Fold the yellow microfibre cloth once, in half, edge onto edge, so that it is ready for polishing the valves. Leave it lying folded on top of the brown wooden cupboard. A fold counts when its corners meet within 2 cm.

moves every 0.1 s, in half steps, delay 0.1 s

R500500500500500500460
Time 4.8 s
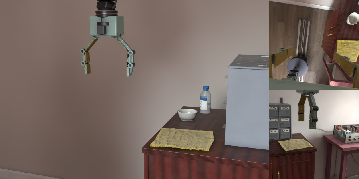C512 R469566625500600500594500465176e408399565

R509502500500504500460
R523506498500512500460
R542512495500520500460
R558516494498526499460
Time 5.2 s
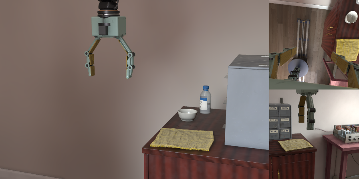C512 R473567624500600500591500458143e411401565

R573520494498532499460
R583522492499534497460
R589524489499536497460
R590524491499536497460
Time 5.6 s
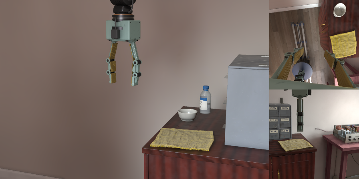C512 R487570623500600499580500440093e419407566

R590524491499536497460
R588524490499536497460
R590522491500536496471
R590524491498536495500
